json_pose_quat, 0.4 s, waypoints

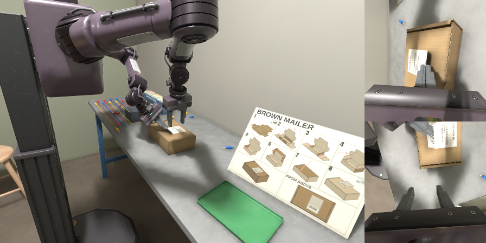R 394 -171 992, 9 14 -99, 100 1 9, 50. L 418 -18 904, 67 -22 -71, -73 -2 -68, 0. Base. Camera 25 -813 1303, 49 79 -38, 86 -50 7
{"right": {"position": [0.394, -0.171, 0.992], "rotation": [0.020, -0.697, -0.712, -0.082], "gripper": 0.050}, "left": {"position": [0.418, -0.018, 0.904], "rotation": [0.183, -0.632, 0.675, -0.333], "gripper": 0.000}, "base": [0.000, 0.000, 0.000]}

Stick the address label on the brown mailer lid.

{"right": {"position": [0.394, -0.171, 0.993], "rotation": [0.019, -0.697, -0.712, -0.082]}, "left": {"position": [0.418, -0.018, 0.906], "rotation": [0.182, -0.632, 0.675, -0.333], "gripper": 0.025}}
